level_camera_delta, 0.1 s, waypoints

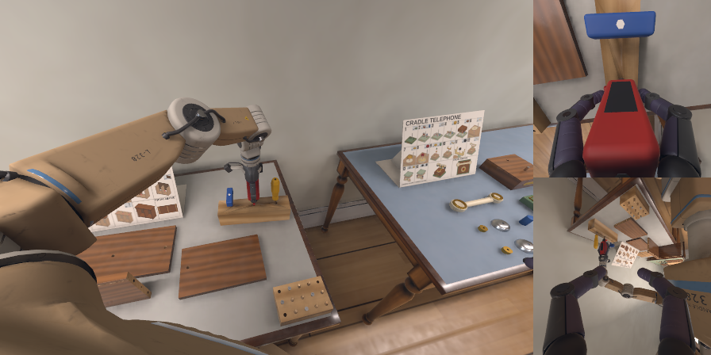R 397 317 108, -75 53 40, -47 0 -88, 46, tips 0 -32 145, 0 31 146. L -51 572 510, 0 100 0, -10 0 99, 45, tips 0 31 146, 0 -31 147. Base. Head 28 44. Camera 712, 0 70 72, 100 0 0

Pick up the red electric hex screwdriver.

R499500500500501500499t500501500i500500500 L500500500500500500490t500494500i500506500 B501499500
